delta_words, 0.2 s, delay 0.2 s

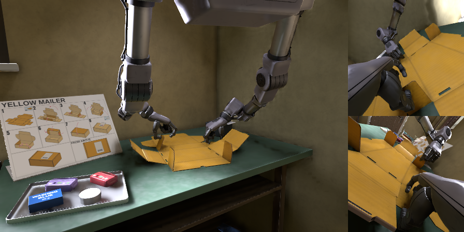R 189 339 1108, -11 99 -3, -95 -11 -28, 25, tips 15 19 108, 23 75 110, 5 44 74, -11 40 66, -27 38 59. L -48 285 1039, 12 99 3, -95 12 -28, 20, tips 16 -24 108, 23 -74 109, 5 -44 74, -11 -40 66, -27 -38 59. Base. Camera 1109, 0 17 99, 100 3 0

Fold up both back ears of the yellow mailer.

R left 3 down 1 near 2 tipaway 0 close 4t500503500i500500500m500500500r500500500l500500499 L right 18 down 18 away 6 tipaway 0 close 6t500497499i500506499m500500496r500499497l500500497 B500500500
